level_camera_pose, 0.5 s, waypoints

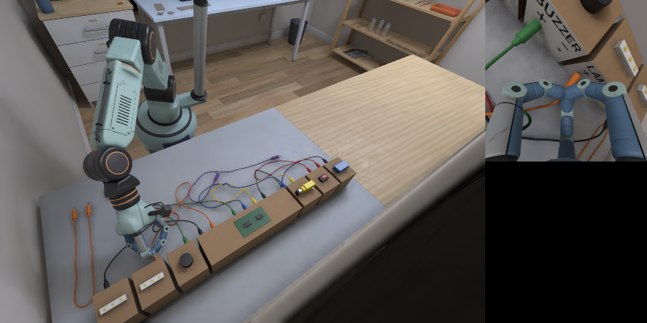R -192 597 170, 32 79 -52, -64 -22 -74, 0, tips 0 -10 132, 7 1 129, -5 5 134. Base. Camera 636, 5 78 63, 100 -6 0
R452649293532579448436478426000t500500500i500500500m500500500 B500500500

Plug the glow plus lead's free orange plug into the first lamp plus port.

R453649290537571440434475429009t500516487i484494486m523485476
